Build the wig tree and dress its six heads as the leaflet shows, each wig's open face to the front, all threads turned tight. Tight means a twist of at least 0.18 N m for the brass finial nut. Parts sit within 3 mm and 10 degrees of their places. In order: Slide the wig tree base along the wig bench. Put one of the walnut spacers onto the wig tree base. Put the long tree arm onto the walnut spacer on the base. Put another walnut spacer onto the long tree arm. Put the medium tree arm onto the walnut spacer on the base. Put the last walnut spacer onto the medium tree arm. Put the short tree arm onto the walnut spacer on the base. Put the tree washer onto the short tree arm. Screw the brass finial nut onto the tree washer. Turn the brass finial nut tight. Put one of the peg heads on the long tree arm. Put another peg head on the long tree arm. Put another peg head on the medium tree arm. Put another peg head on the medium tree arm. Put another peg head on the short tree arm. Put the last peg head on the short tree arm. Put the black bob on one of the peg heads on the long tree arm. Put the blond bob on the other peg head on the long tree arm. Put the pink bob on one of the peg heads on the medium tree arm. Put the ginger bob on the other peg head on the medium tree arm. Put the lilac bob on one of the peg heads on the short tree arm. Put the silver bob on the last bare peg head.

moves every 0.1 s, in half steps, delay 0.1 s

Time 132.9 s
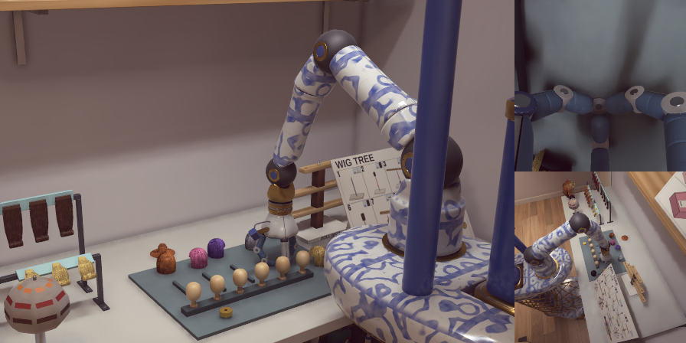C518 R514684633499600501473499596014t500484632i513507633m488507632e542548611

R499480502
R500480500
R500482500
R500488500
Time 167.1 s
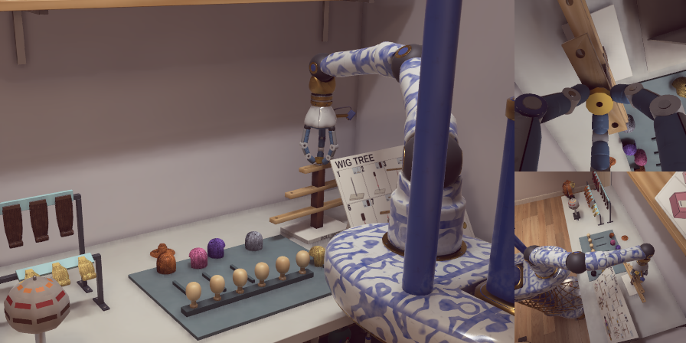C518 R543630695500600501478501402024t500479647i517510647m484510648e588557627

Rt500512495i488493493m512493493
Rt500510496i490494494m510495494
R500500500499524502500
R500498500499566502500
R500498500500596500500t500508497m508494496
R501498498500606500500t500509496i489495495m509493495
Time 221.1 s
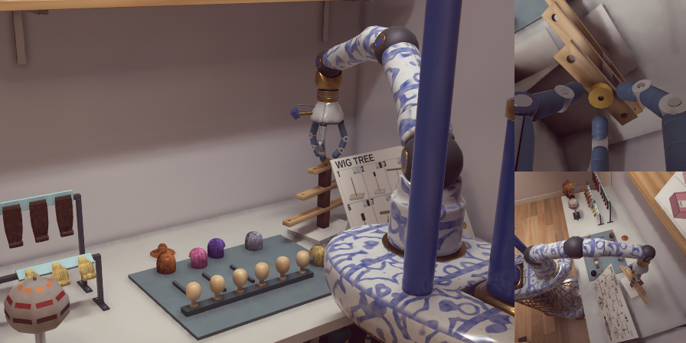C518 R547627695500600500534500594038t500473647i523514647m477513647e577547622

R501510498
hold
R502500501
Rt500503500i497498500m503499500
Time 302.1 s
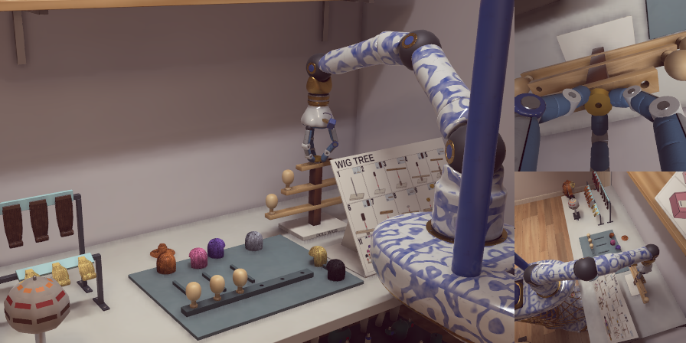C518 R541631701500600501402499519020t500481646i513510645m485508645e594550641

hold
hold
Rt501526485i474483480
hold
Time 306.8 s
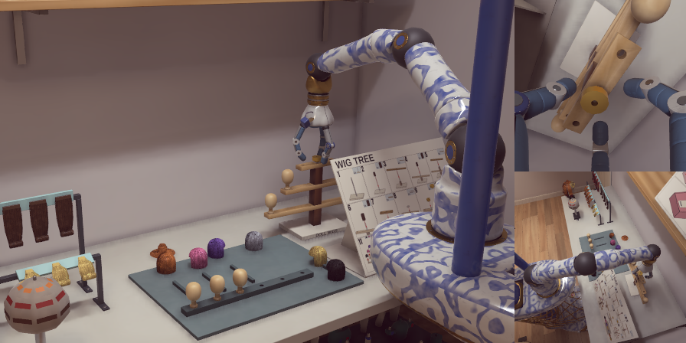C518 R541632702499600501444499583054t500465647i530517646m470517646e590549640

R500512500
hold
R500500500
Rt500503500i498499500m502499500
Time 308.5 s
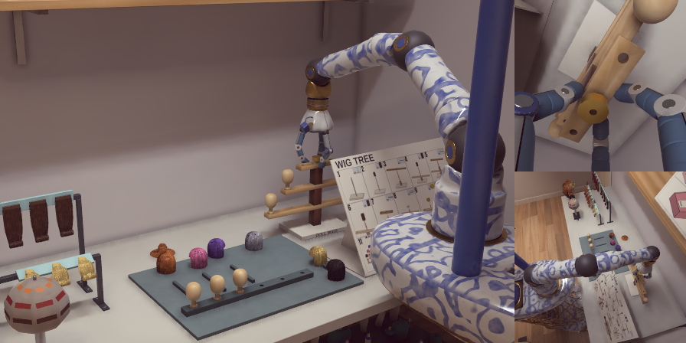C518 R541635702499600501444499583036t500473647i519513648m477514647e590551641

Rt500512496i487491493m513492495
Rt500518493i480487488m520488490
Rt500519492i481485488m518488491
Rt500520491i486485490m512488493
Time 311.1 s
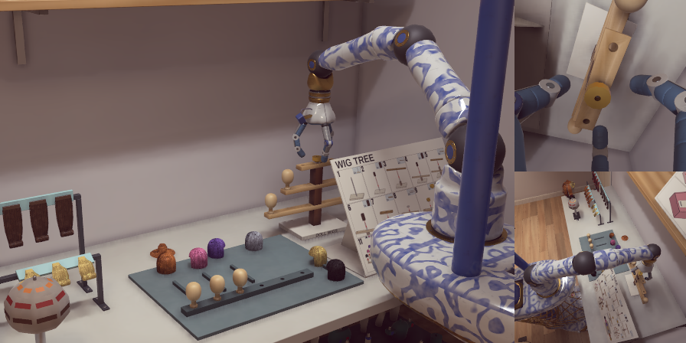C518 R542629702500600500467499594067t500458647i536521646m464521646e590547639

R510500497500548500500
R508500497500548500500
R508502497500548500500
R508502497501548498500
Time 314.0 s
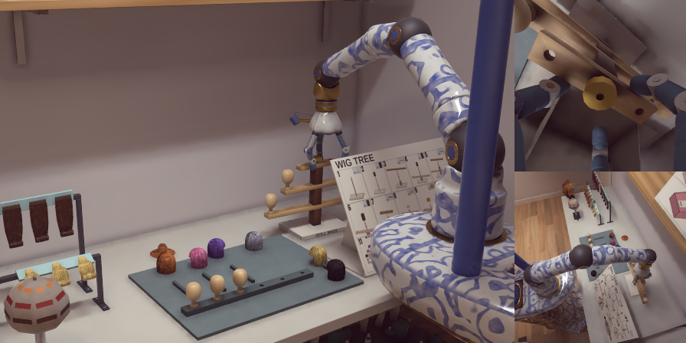C518 R547635699500600500577499563068t500458647i536521646m464521646e587543635

hold
R500500500
hold
hold
R500500500500504500500i500501501
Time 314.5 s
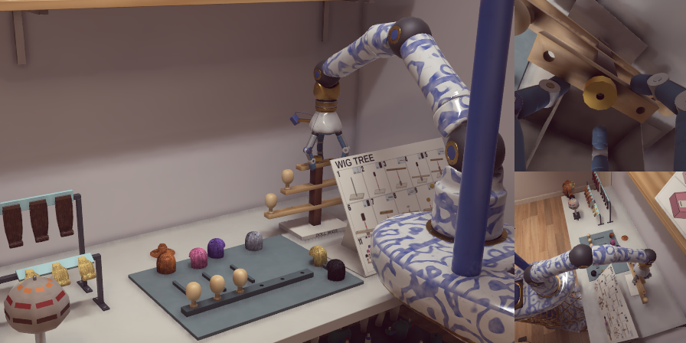C518 R547635699500600500579499561068t500458647i537521646m464521646e586542634

hold
R500500500500504500500i499501501
R500500500500504500500i499500500
R500500500500504500500
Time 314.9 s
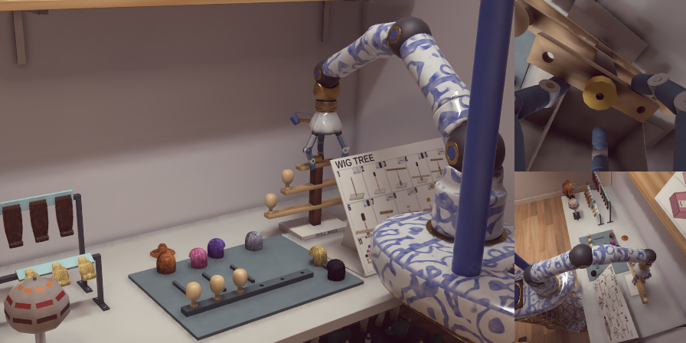C518 R547635699500600500581500559069t500458647i537522647m464521646e586542634

hold
Ri499499499
Rt500499500
Ri498499499
R498498499500502500500
R498498499500506500500
R498500499500506500500i498500500
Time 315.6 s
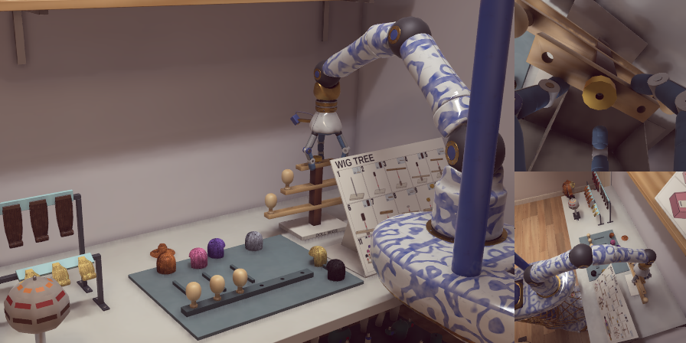C518 R547635699500600500581500558069t500458647i537521646m464521646e586542634

R498500499502506501500
hold
R500500500500502500500i497500500
hold
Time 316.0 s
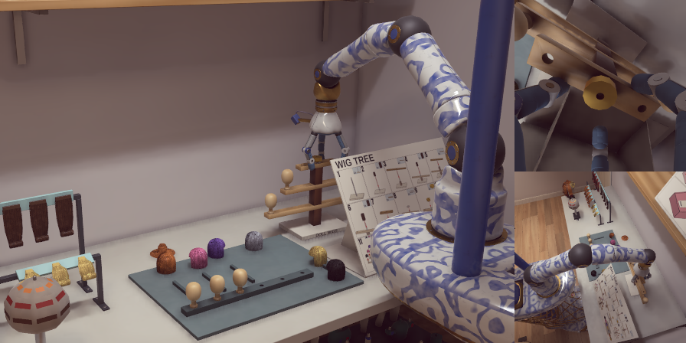C518 R547635698500600501583499555069t500458646i538521647m464521646e586542634

hold
R498500499500504500500
R498500499500506500500
R498500499500508500500i496500499
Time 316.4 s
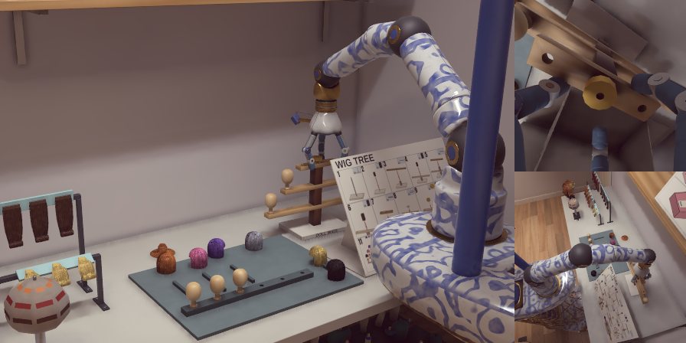C518 R547635698500600501584500555069t500458646i537521647m464521646e586542634

R498500499500508500500
hold
Rt500499501i495500500
Ri494500500
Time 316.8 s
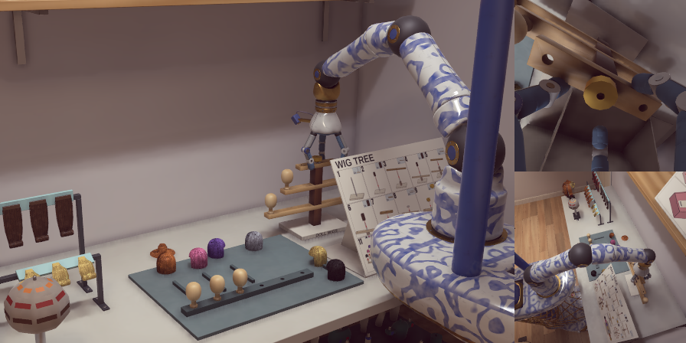C518 R547635698500600501586500552069t500459647i538521647m464521646e586542634

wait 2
R500500500500504500500t500498500i494499499
Ri493499499
R500500500500506500500
R500500500500506500500
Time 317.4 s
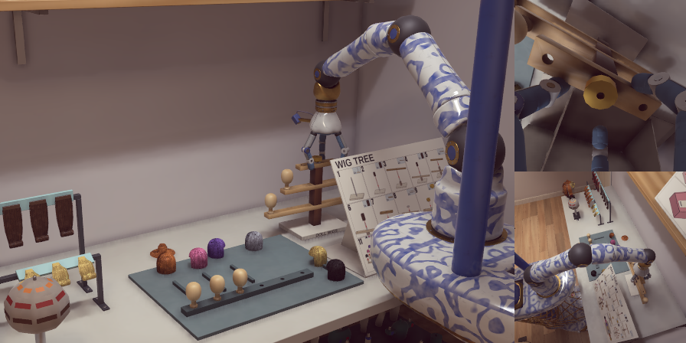C518 R547635698500600501586500551069t500458647i538521647m464521646e586542634

hold
Ri492500499
hold
Ri491500499
Rt500498499
R499500502500496500500
R499500502500490500500i491500499
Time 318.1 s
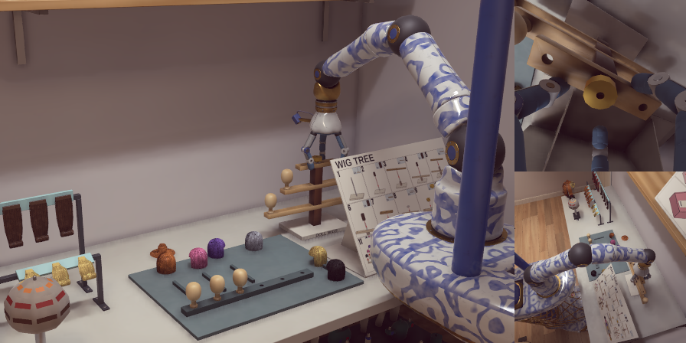C518 R547635698500600501587500550069t500458647i538521647m464521646e586542634

R501500503500488500500t500498500i491500499
R501500503500488500500
R501500503500488500500
R502498501500488500500t500499501
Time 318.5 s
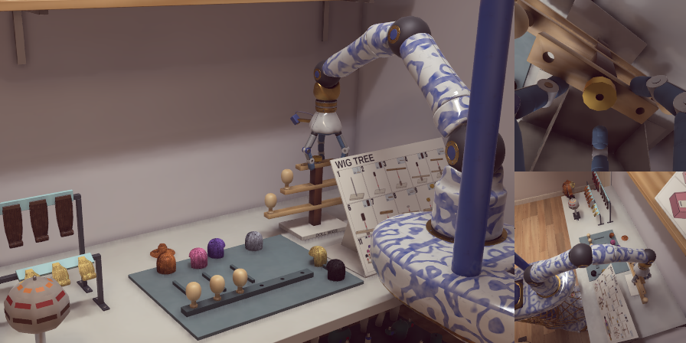C518 R547635699500600501581499558068t500457646i534522647m464521646e586542634

R502498501500486500500t500500501i495499499
R502500501500486500500i496498499
R502500501t500502500i497498499
Ri498498499
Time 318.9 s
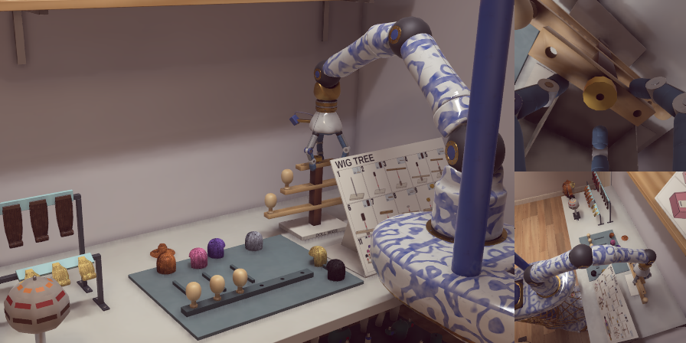C518 R547635699500600501575499566067t500457647i532522646m464521646e587542634

Ri499498499
Ri500498500
R500496500500498500500i500498500
R500482500500492500500i501498500
R500464500500486500500e511492498
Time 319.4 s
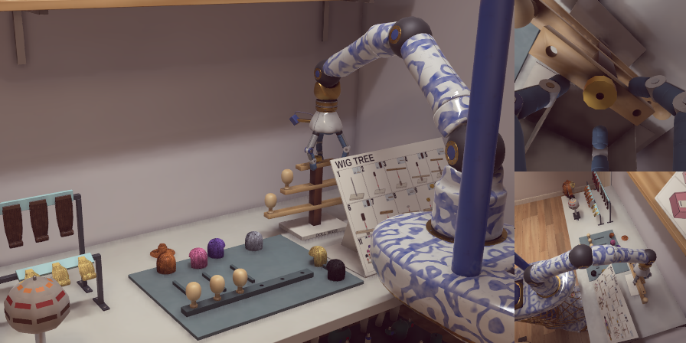C518 R547635699500600501574499567066t500458647i534520646m464521646e587542635

R495444492500488500500i502500500
R487434478500494500500t500503500i498499501m502499500
R470446444498492499500t500509500i493496501m507496500
R456468414498488499500t500506500i497499500m504498500
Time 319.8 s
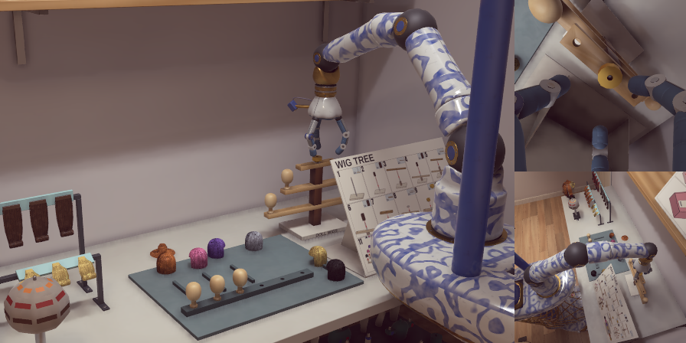C518 R545623696500600501569499572065t500459647i534519646m464520646e588538631

R448488403500488500500t500508498i490495497m510494498
R446500400500488500500t500502500i498499500m501499500
R446514400497486501500t500505500i497498500m504498500
R448524401497486501500t500500501
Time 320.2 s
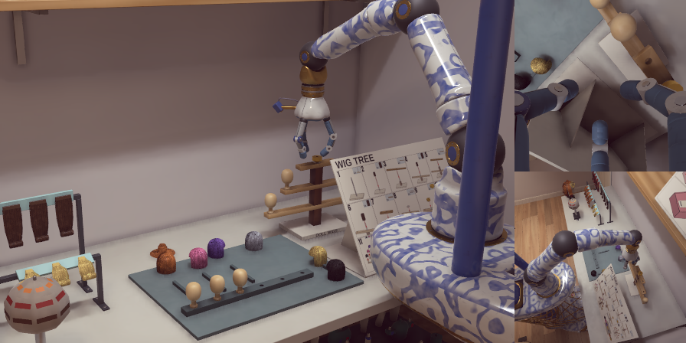C518 R534621675500600501562499579049t500467646i527516646m471516646e586528621

R450534403498486499500t500512496i486492495m515491495e482488476
R449538403498488499500t500501500i499500500m501500500e477494481
R451540406500488500500t500505499i495497499m505497499e473496481
R451540406500486500500t500496502i506503503m495503503
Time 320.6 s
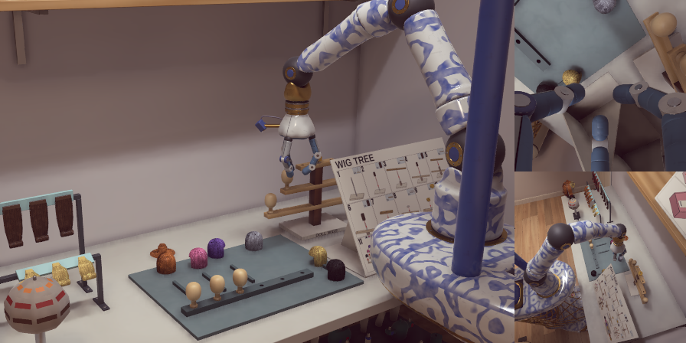C518 R523629654500600500554500584035t500473645i521512644m478513644e582525615

R451542406499486502500
R452544408497488501500t500497501
R452544407498488499500
R452544408500488500500i501501500
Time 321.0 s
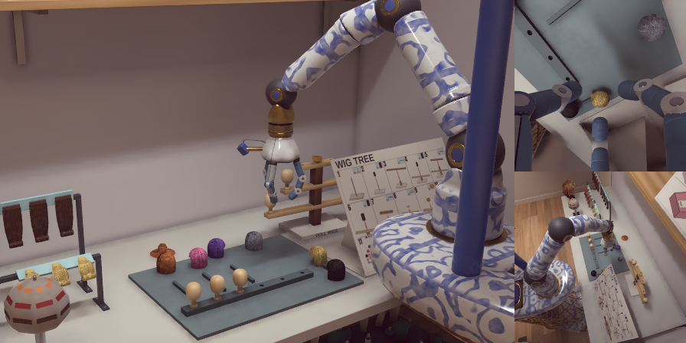C518 R514637636500600500546500589042t500471646i525514647m475514647e574525610

R452546408499488502500
R452546408499486502500
R452546408500486500500e448528480
R454546409500486500500
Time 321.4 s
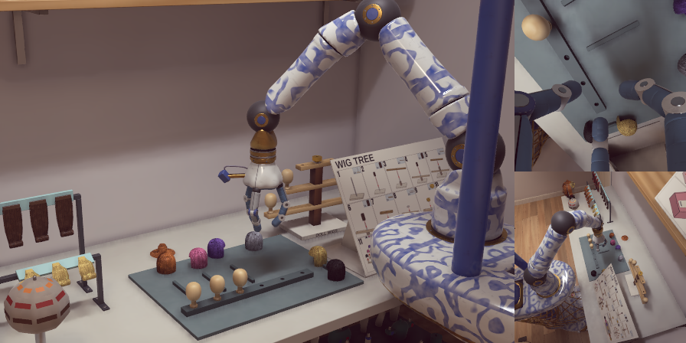C518 R502648614500600500536500593044t500470646i526515647m475515647e562529605

R456544414499488502500
R457538421499490502500
R468530438500492500500
R480520458500494500500
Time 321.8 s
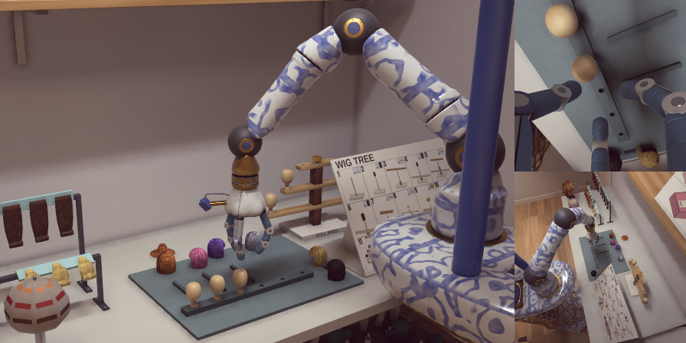C518 R493657595500600500528500596044t500470647i526515647m475515647e551536600

R491510479
hold
R500500500499500502500
hold
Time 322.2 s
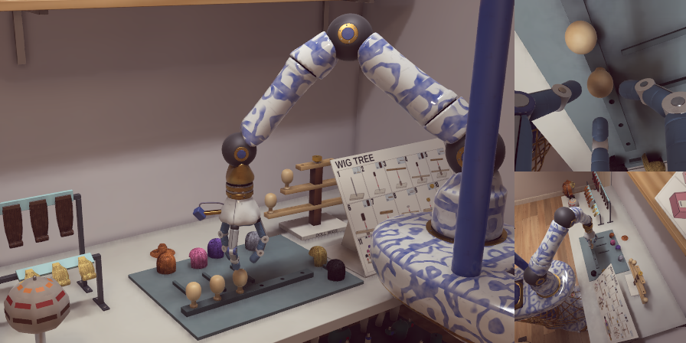C518 R491659592500600500526500596044t500470646i526515647m475515647e547538597

hold
R500514500
R500528500
R500536500
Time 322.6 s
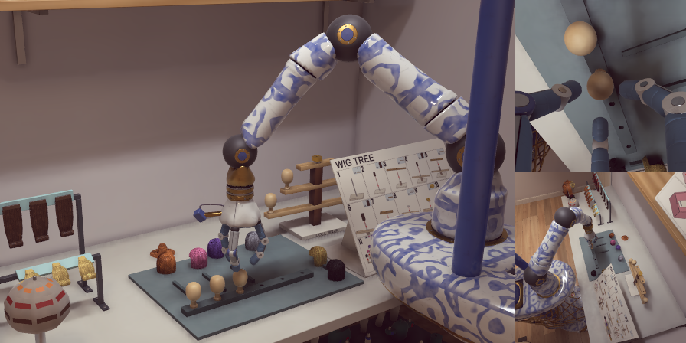C518 R491661591500600500526500596044t500470646i526515647m475515647e547539597

R500536500
R500534500
R500528500
R500516500
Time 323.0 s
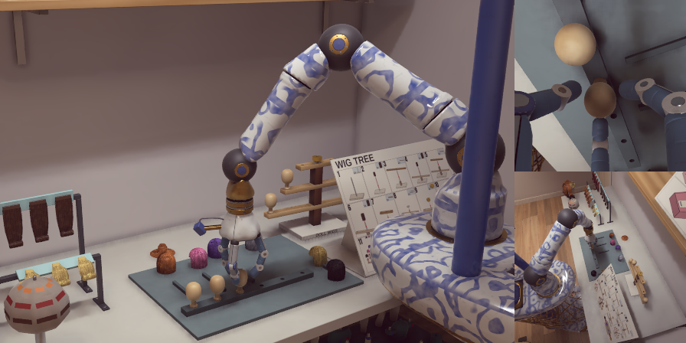C518 R491669591500600500526500596044t500470647i526515647m475515647e543544597

hold
hold
Rt500503500i497498500m503498500
Rt500505500i495497500m505497500
hold
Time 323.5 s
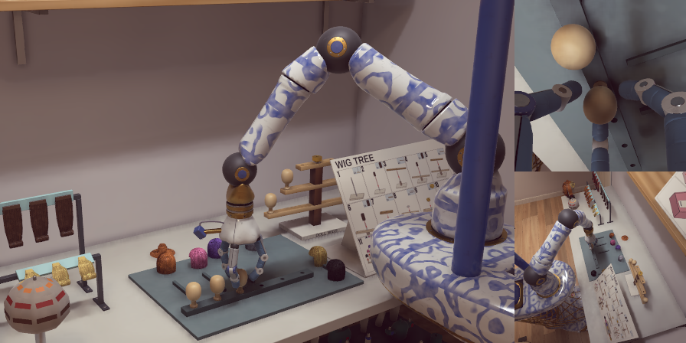C518 R491670591500600500526500596043t500471647i526515647m475515647e542545597

Rt500505500i495497500m505497500
Rt500505500i495497500m505497500
Rt500505500i495497500m505497500
Rt500501500i498499499m503499499
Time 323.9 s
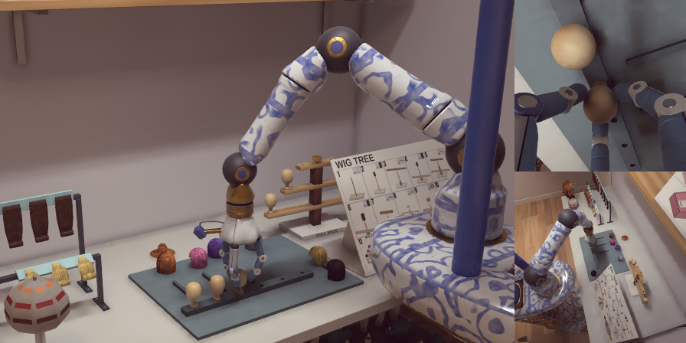C518 R491670591500600500526500596030t500477647i520512647m481511648e542545597

Rt500504498i494496497m507496497
Rt500507496i490494494m511494494
Rt500509496i488493494m511493494
R502498501i489494495
R500490500
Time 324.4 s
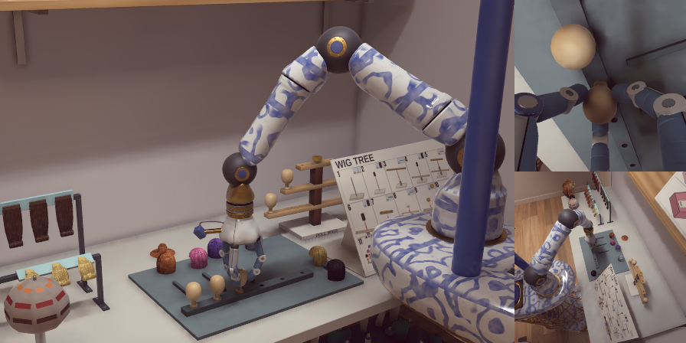C518 R491670591500600500526500596028t500478646i519511646m482510647e542545597

R500480500
R500472500
R500466500
R500464500e518480505
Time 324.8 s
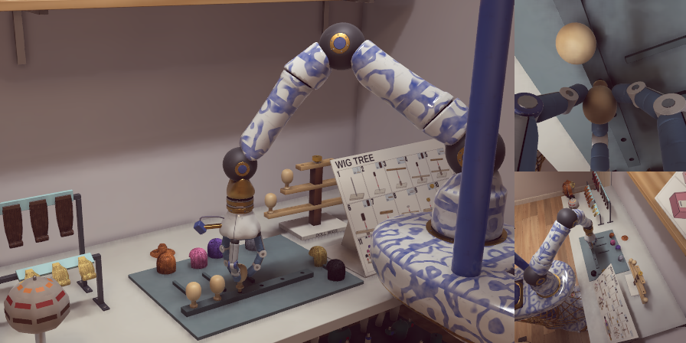C518 R491666591500600500526500596028t500478646i519511646m482510646e544542597

R500468500e515484506
R500480500
hold
hold
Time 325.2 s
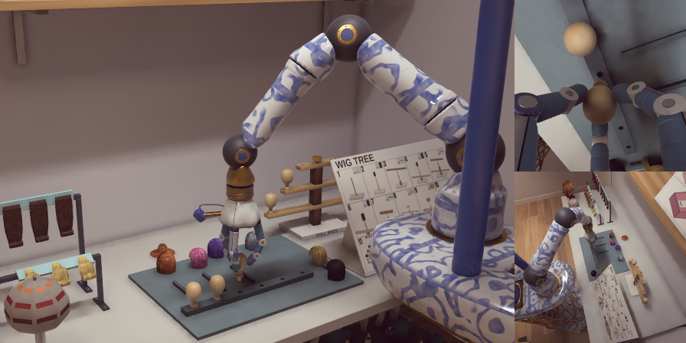C518 R491660591500600500526500596028t500478646i519511646m482510646e547539597

hold
R512494518
R523486539
R538476562500498500500
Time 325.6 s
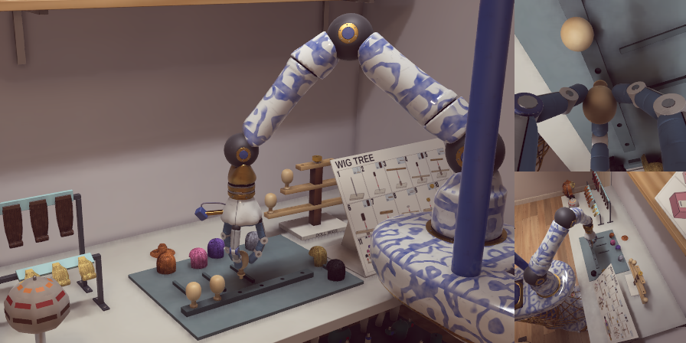C518 R493659594500600500526500596028t500478646i519511646m482510646e548538598

R547470578
R552466587500498500500
R556466588
R555464590498498499500e561478541
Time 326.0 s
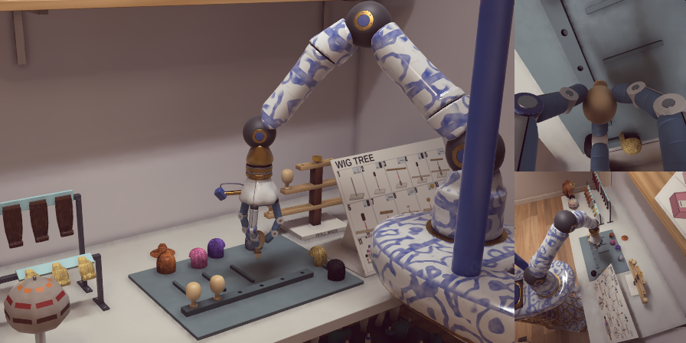C518 R501654608499600500525500597028t500478646i519511646m482510646e558533605

R555464590e560482538
R553462589501498498500e559484531
R554462587501498498500e557486524
R554460587500496500500
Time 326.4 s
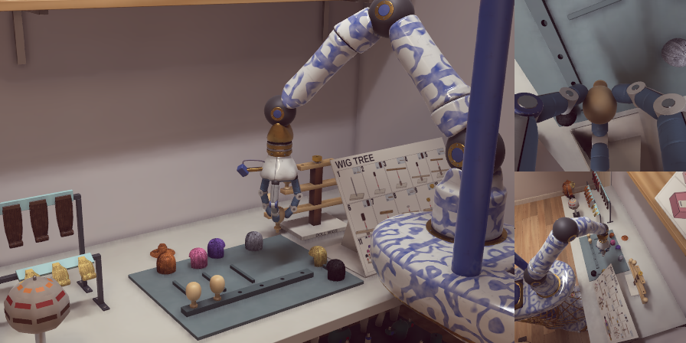C518 R515645630500600500523500597028t500478646i519511646m482510646e571528612

R555460590
R553460589
R553460589501498498500
R554460587
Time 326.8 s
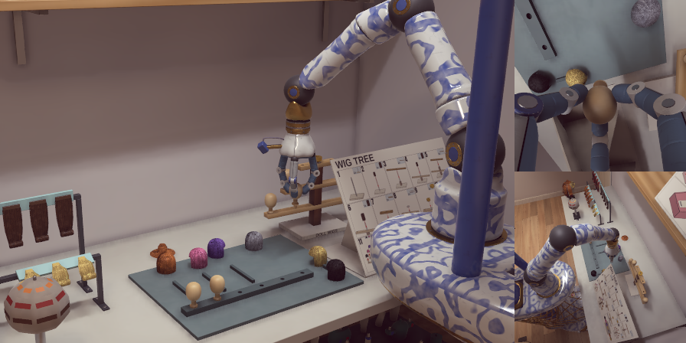C518 R526636649500600500522500598028t500478646i519511646m482510646e582526616

R554460587498498499500
R554460587498498499500
R553460589501496498500e535510526
R553460589
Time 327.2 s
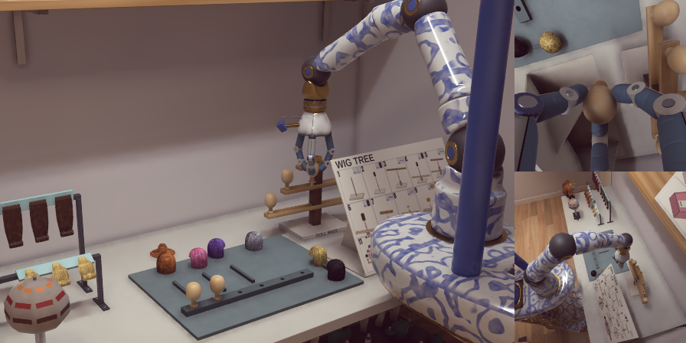C518 R537629666500600499520501598028t500478646i519511646m482510646e590526621

R555462590500498500500
R554462587500498500500
R554464587
R557470591501498498500
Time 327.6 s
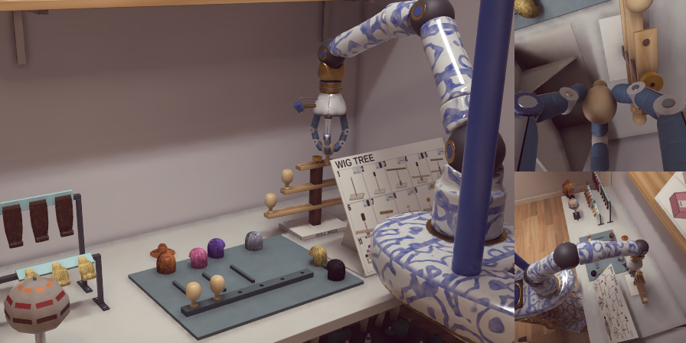C518 R549619688500600499518501598028t500478646i519511646m482510646e596530627

R556482593
R552508587500496500500i491494496m511495495
R549534579
R533564553
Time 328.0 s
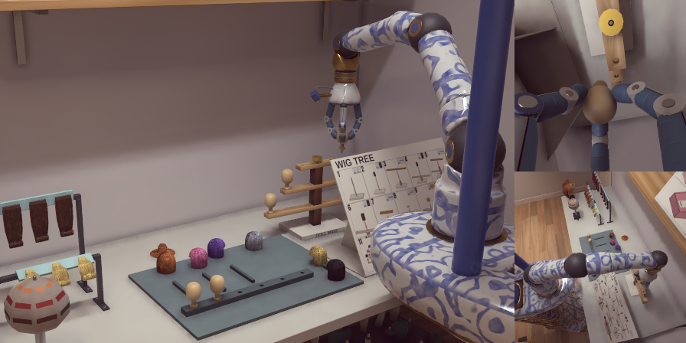C518 R561617707500600498516502599028t500478646i519511646m482510646e598540636

R518580531503500499500
R508570514e506534517
R503550508
R502526505
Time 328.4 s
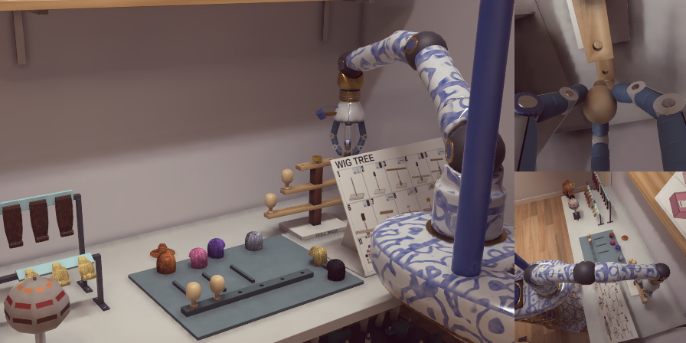C518 R565631713501600498516502599028t500478646i519510646m482511646e598551642

hold
hold
hold
R494512500i490494495m510494495
R489522502
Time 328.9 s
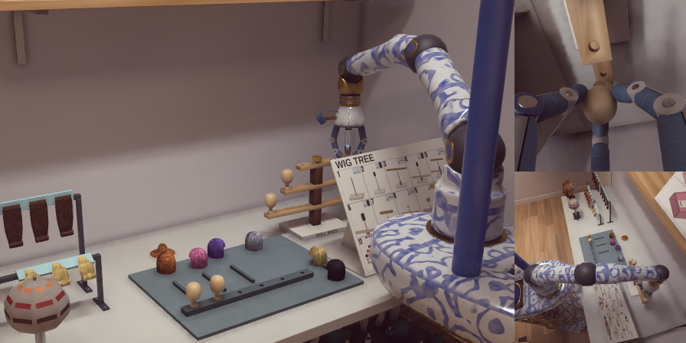C518 R565634714501600499516501599028t500478646i519510646m482511646e599553643

R491522501
R496516500
R500510500
hold
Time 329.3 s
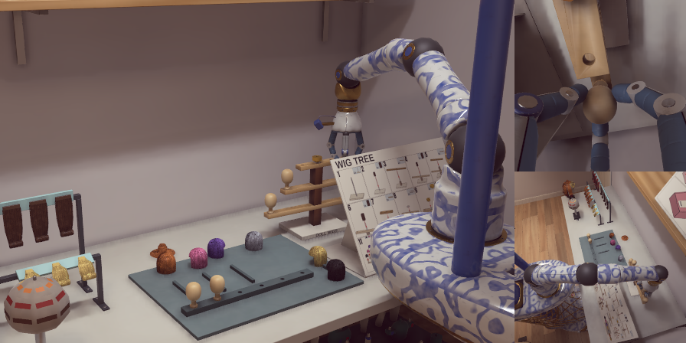C518 R564638714501600499516501599028t500478646i519510646m482510646e597555644

hold
hold
R500506500
R500512500
R500510500
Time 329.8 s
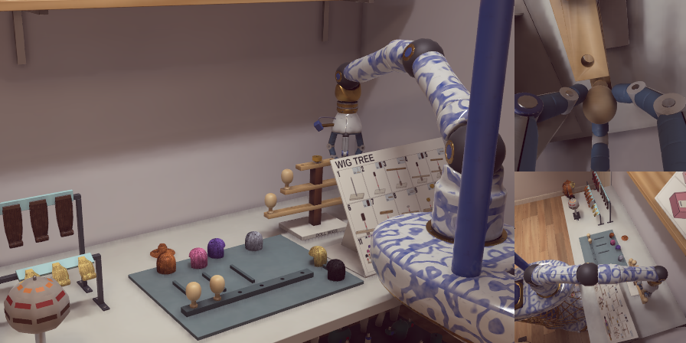C518 R564640714501600499516501599028t500478646i519510646m482510646e597556644

hold
hold
Rt500507497i492496497m507495496
Rt500502499i497499499m502498499
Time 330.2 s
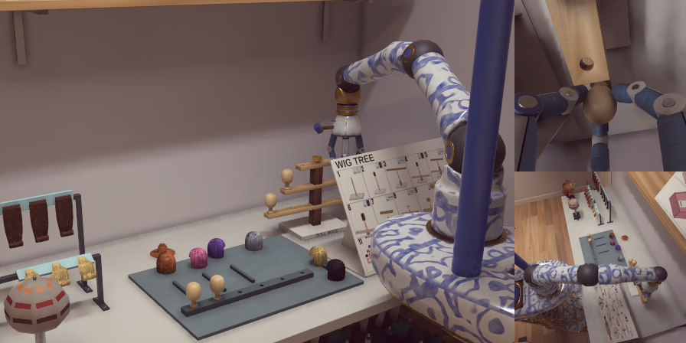C518 R564641714501600499516501599028t500478646i519510646m482510646e597556644

Rt500499500i501500500m500501500
Rt500499500i502500500m499501500
Rt500498500i502501500m499501500
Rt500498500i502501500m498501500
